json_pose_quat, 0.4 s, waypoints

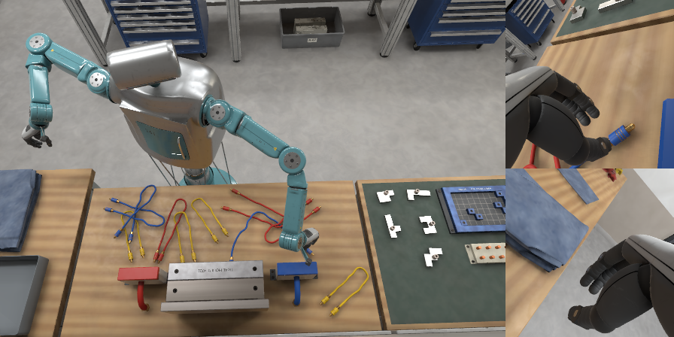R 275 -504 239, -1 0 -100, 34 -94 0, 28, tips 15 25 124, 21 69 125, 4 68 125. L 295 678 72, 14 10 -98, 90 -43 9, 28, tips 15 -25 124, 21 -68 125, 4 -68 125. Base. Camera 657 578 1354, -44 -16 -89, -32 95 -2
{"right": {"position": [0.275, -0.504, 0.239], "rotation": [0.001, -0.985, -0.174, 0.003], "gripper": 0.028, "thumb": [0.015, 0.025, 0.124], "index": [0.021, 0.069, 0.125], "middle": [0.004, 0.068, 0.125]}, "left": {"position": [0.295, 0.678, 0.072], "rotation": [0.004, -0.842, -0.532, -0.087], "gripper": 0.028, "thumb": [0.015, -0.025, 0.124], "index": [0.021, -0.068, 0.125], "middle": [0.004, -0.068, 0.125]}, "base": [0.000, 0.000, 0.000]}

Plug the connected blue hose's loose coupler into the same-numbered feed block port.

{"right": {"position": [0.274, -0.505, 0.239], "middle": [0.004, 0.069, 0.125]}, "left": {"position": [0.294, 0.677, 0.066], "rotation": [0.004, -0.842, -0.532, -0.089]}}
